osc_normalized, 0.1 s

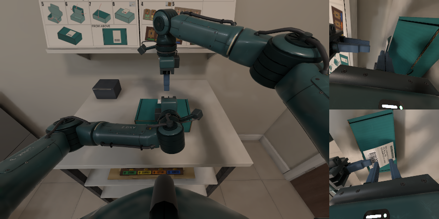R 545 -9 180, 0 -1 -100, 100 3 -1, 28. L 487 -12 134, 96 2 -27, -27 -1 -96, 0. Base. Head 0 42. Camera 113 0 435, 74 0 -67, 0 -100 0

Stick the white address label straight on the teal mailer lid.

[-0.003, -0.003, -0.069, 0.000, 0.000, -0.014, 0.48, -0.019, -0.003, -0.048, 0.000, 0.000, -0.020, 0.99, 0.000, 0.000, 0.000, 0.000, 0.000]
